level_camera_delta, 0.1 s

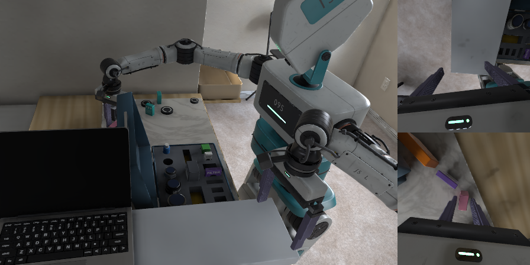R -261 832 1086, 0 100 0, -92 0 40, 42. L 245 602 485, 0 100 0, -41 0 91, 128. Base. Camera 1749, 6 61 79, 100 -10 0

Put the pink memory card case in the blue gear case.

R500500500500500501500 L500500500 B500500500
